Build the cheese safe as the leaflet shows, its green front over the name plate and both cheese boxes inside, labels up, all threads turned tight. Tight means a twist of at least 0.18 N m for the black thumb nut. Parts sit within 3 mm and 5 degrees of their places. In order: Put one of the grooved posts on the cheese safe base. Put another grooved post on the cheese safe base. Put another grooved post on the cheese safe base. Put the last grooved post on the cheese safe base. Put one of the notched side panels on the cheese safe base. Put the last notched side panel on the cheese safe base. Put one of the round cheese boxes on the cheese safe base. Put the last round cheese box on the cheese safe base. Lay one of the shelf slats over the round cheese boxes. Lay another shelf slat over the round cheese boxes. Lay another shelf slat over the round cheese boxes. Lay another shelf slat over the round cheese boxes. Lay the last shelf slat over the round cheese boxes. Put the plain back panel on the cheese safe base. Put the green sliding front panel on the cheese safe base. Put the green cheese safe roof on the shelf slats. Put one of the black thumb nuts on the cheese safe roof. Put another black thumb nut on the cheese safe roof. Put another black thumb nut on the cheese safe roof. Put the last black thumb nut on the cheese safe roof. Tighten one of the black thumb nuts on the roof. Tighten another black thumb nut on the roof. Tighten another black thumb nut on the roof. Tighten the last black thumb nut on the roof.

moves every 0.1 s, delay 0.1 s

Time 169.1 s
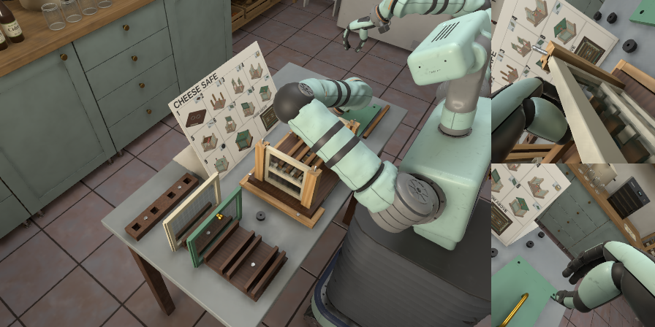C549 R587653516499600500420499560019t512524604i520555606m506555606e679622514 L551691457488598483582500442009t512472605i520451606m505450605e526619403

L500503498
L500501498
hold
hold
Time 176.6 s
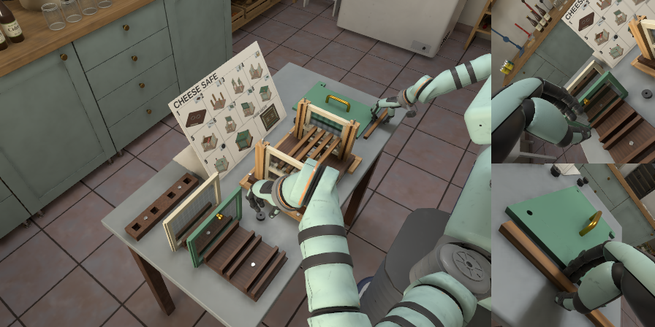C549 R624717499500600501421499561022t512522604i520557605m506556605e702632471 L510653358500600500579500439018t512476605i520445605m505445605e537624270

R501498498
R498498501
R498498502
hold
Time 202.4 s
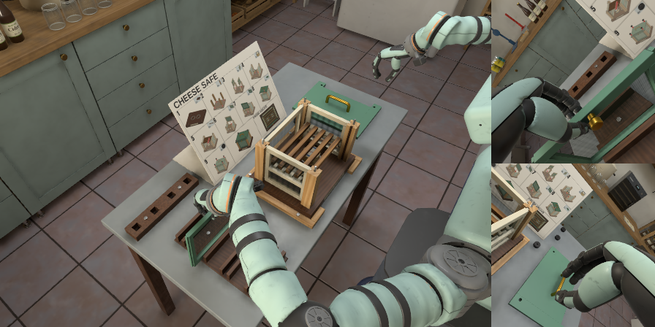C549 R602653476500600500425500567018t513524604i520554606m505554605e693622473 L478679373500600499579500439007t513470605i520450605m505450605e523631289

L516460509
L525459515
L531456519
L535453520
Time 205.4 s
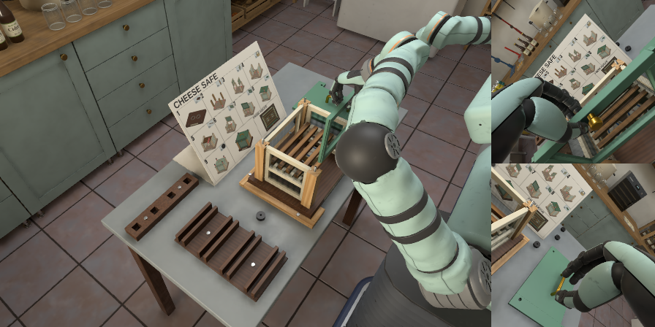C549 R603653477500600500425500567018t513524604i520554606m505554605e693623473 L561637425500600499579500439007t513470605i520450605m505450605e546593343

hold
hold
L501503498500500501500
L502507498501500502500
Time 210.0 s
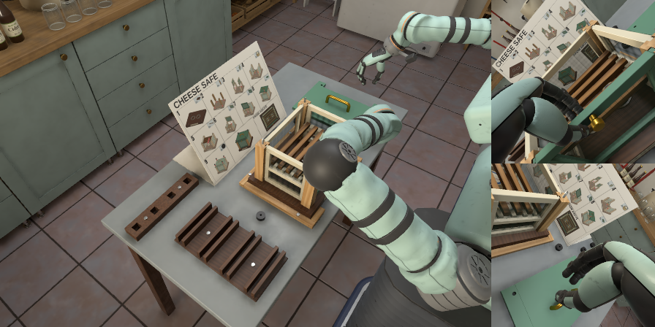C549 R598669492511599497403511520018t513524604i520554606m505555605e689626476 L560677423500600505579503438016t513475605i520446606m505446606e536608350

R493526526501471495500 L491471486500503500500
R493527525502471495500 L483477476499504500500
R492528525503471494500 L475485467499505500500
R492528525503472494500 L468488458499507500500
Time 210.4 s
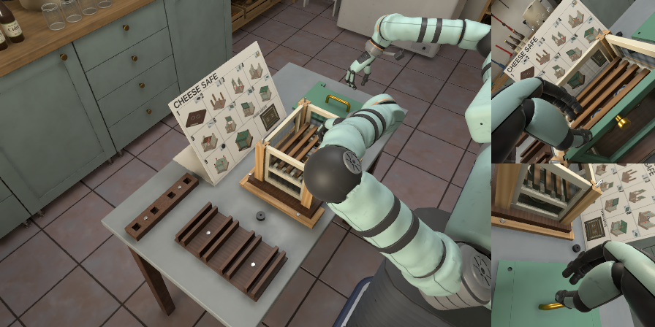C549 R595682504520598504405520476018t513524604i520554606m505554605e675629481 L556666418500600505576503435025t513480605i520442606m505442606e534604339

R493527525504472495500 L463489452499508500500
R493525524505472496500 L462489449498509500500
R494523523505474496500 L462489449498509500500
R496519518504479497500 L462490449498508500500
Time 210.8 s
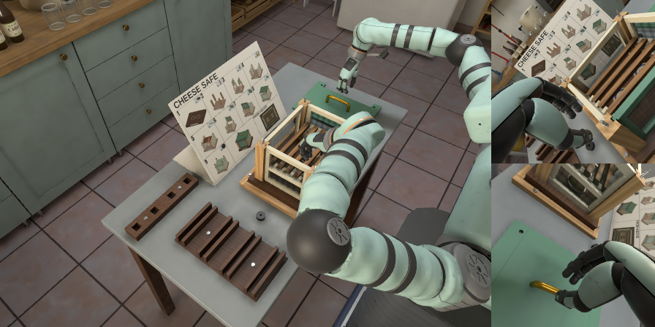C549 R592695517522596517425528440018t513524604i520554606m505555605e658638484 L541661398501600504568502427026t513480605i520441606m505442606e526610311

R497514513504484497500e473520497 L461490449498508501500
R499506506503491498500 L461489449498509501500
L462489450498509500500
R501498499 L463489451499508500500
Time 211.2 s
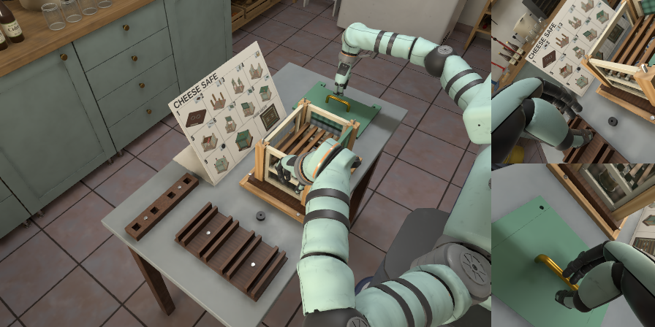C549 R590702523521594526443533425018t513524604i520554606m505554605e647646484 L524658376500600502557501418026t513480605i520441606m505442606e531620282

L465490454499508501500
L472491463498506501500
L480494473498504500500
L489496486499502500500
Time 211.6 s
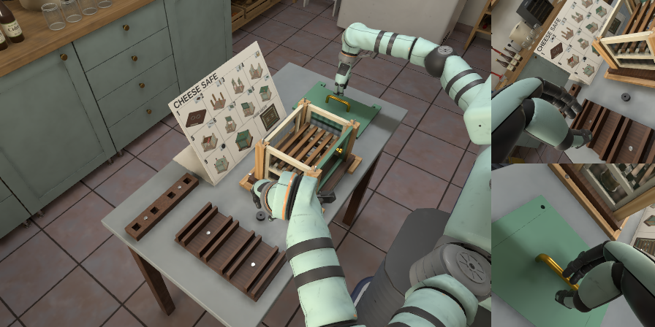C549 R590702523521594527443534425018t513524604i520554606m505554605e647646484 L510654358500600501548501412026t513480605i520441606m505442606e540625267

L497498495
hold
hold
R501498499
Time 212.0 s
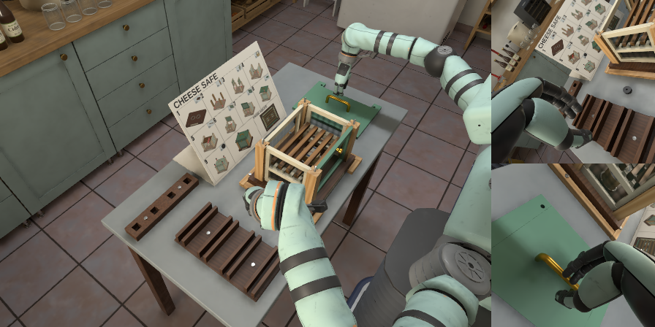C549 R590702523521594527443534425018t513524604i520554606m505554605e647646484 L506653353500600500546499411026t513480605i520441606m505442606e542626265

hold
L501499500
hold
L502498500
L502498500
hold
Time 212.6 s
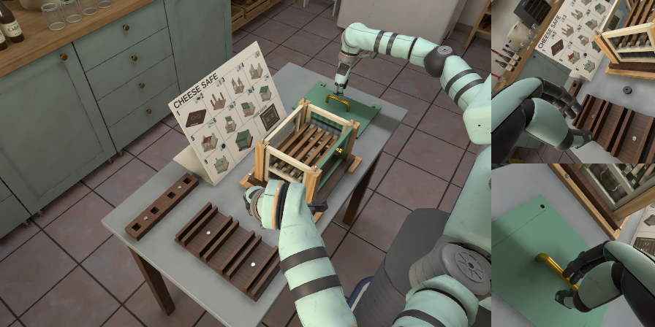C549 R590702523521594527443534425018t513524604i520554606m505555605e647646484 L506653353500600499546499411026t513480605i520441606m505442606e541626265

hold
Rt504502500i500504500m500501500
Rt523511498i501518501m500510503
Rt538527488i503546492m500538502
Rt538541474i502555481m499561490
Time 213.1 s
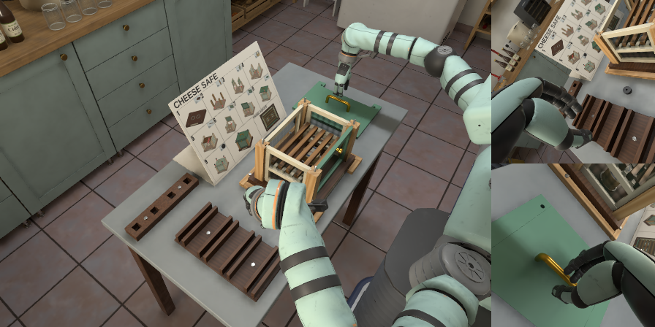C549 R590702523521594527443534425022t526529604i521565607m506561607e647646484 L506653353500600499546499411026t513480605i520441606m505442606e541626265

Rt519548464i501543479m498558480
Rt497541467m498538478
Rt493524480i499508493m499515487
Rt495509492i499500499m500504496
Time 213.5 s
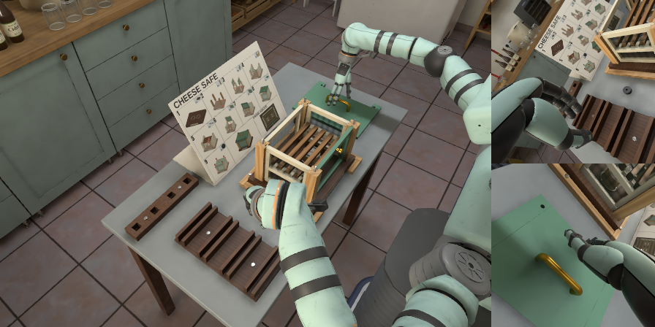C549 R590702523521594527443534425028t554580567i523616586m504625590e647646484 L506653353500600499546499411026t513480605i520441606m505442606e541626265

Rt499501499i499486508m500492506
Rt501498502i498467509m500472513
Rt502496503i498459503m500454508
Rt503496502i498467495m500457500
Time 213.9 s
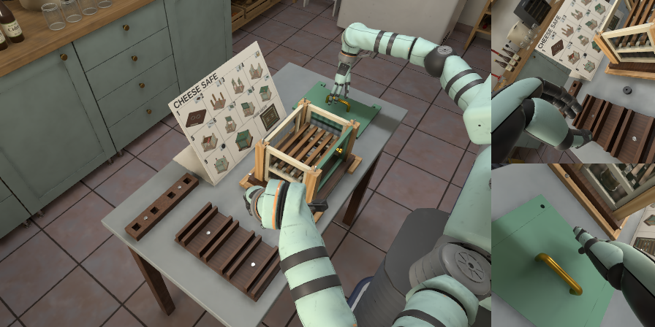C549 R590702523521594527443534425004t552584564i520593595m504608599e647646484 L506653353500600499546499411026t513480605i520441606m505442606e541626265

Ri499484495
Ri500494496
Rt500499501i500497498m500495497
hold
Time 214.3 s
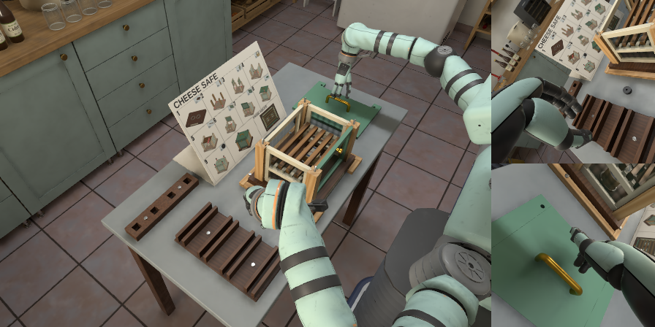C549 R590702523521594527443534425000t554581566i519569589m504573596e647646484 L506653353500600499546499411026t513480605i520441606m505442606e541626265

R499506496t500500501
R496520491
R498527493501500501500
R504526502
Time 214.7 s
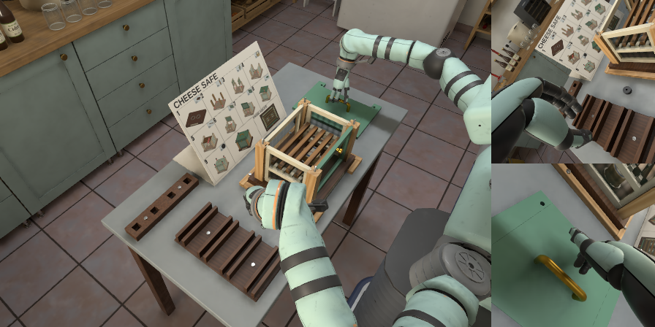C549 R589708521521594527443534425000t554580567i519567588m504571594e647648484 L506653353500600500546499411026t513480605i520441606m505442606e541626265

R509518509
R510509510500500500500
R509502508
R508497508
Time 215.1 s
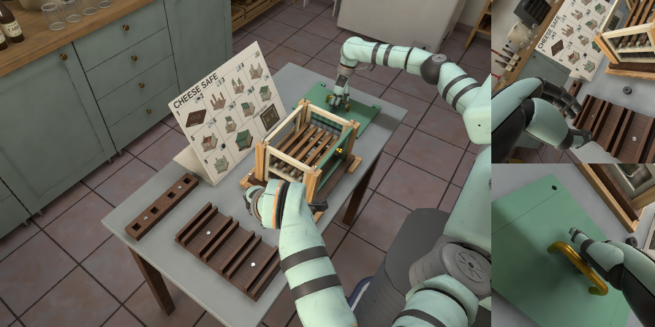C549 R592715525521594527442534426000t554580567i519567588m504571594e646653484 L506653354500600499546499411026t513480605i520441606m505442606e541626265

R506495506
hold
hold
hold
R502498500i500489494m500488493
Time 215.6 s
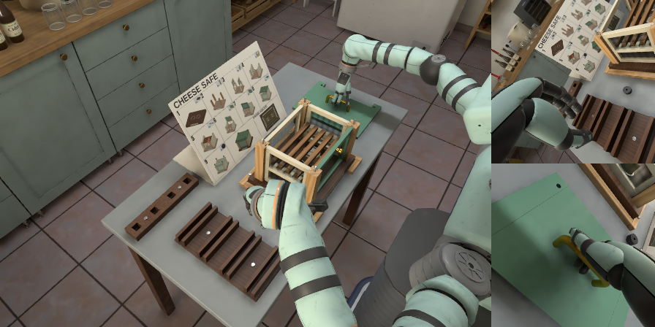C549 R593714527520594527443534426000t554580567i519567588m504571594e646653484 L506653353500600499546499411026t513480605i520441606m505442606e541626265

hold
R501497499i500501500m500489493
R500496498i500506503m500490492
R500494497m500491491
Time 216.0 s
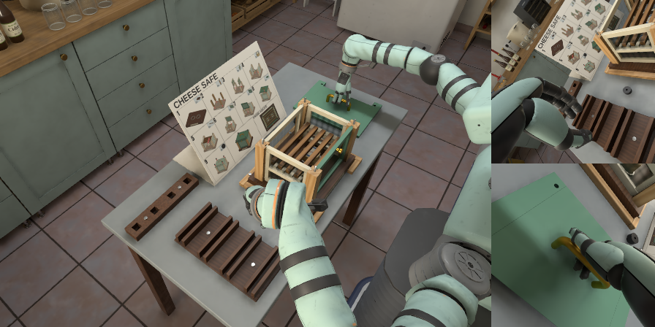C549 R593714528521594527443534426000t554580567i519562586m504558586e646653484 L506653354500600499546499411026t513480605i520441606m505442606e541626265

R500492496i500496498m500498498
R499488495t499500500i500495497m500498498
R498484495t497501500i500494496m500497497
R498477495t496502500i500494497
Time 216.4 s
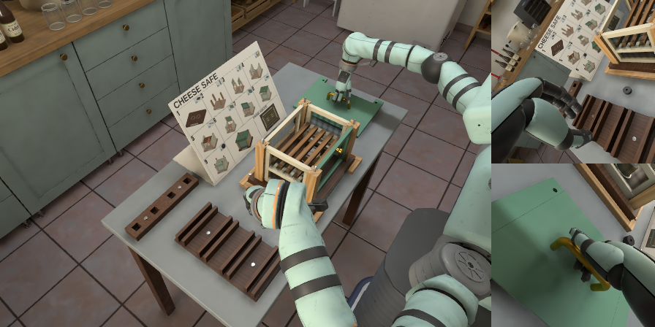C549 R593711527521594528443535426000t554581567i519561585m504553581e647652484 L506653354500600499546499411026t513480605i520441606m505442606e541626265

R499472495499500500500t496502499i500494496m500496495
R500473497t496502499i499494496m500496495
R501474498i499495496
R500467498t497501499m501497496
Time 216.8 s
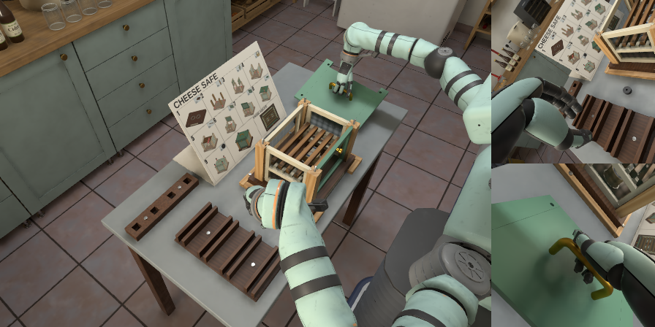C549 R592701526521594527443534426000t549583566i519554581m504548576e647647484 L506653354500600499546499411026t513480605i520441606m505442606e541626265

R500459497i500496497m501498496e495490498
R498459493499503500500i500496497m500498496
R494462487498507501500t499500500i500497497m500498496
R488462477496512502500i500497497m500498496
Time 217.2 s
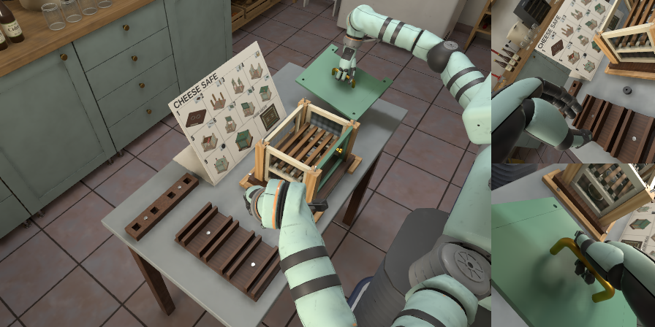C549 R591685524521594526440533427000t546584565i518550578m504546572e647642483 L506653354500600499546499411026t513480605i520441606m505442606e541626265

R483462469494517503500i500497497m500498496
R480460464494520504500i500497497m500498496
R479459462493520504500i500497496m500498496
R480461464493520504500m500499496
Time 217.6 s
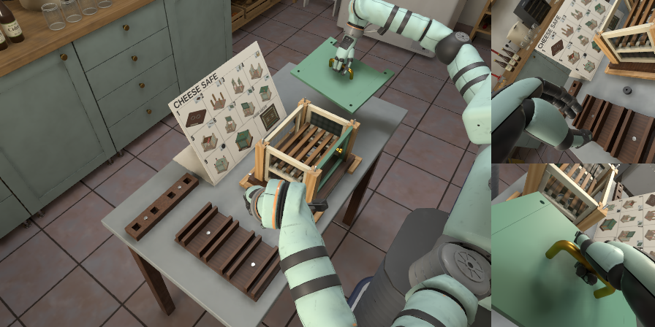C549 R584671512522596515424527440000t546584565i518547575m504544568e650634483 L506653354500600499546499411026t513480605i520441606m505442606e541626265

R480465465494519505500i500498496m500499496
R481476465495519506500i500498496m500499496e508488497
R481487464495520506500i500498496m500499496e509491498
R477494458495523508500i500498496m500499496e509494499
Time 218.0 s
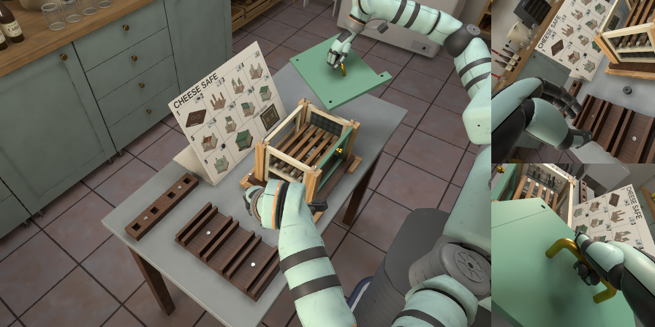C549 R574657494518598500407517467000t546584565i519544570m504543563e654628481 L506653354500600499546499411026t513480605i520441606m505442606e541626265

R473499453495526509500i500498496m500500496e507495499
R472502449496528510500i500498496m500500496
R472503447497528511500i500499496m500500496
R472504447497528512500i500499496
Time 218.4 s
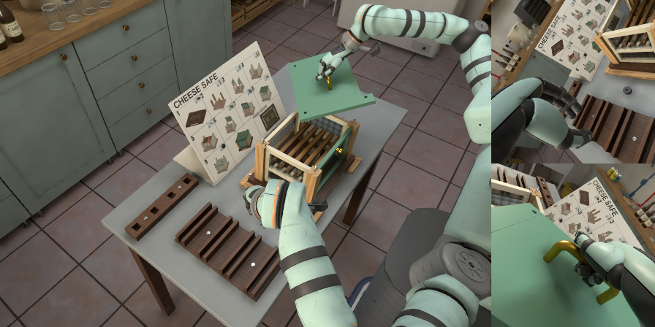C549 R563658476506599490400506500000t546584565i519542566m504543559e657624481 L506653354500600499546499411026t513480605i520441606m505442606e541625265

R472505447498528512500i500499496m500500497
R473505448500527510500i500499496m500500497
R474505451501525510500m500500497
R479503459502520509500i500499496m500500497
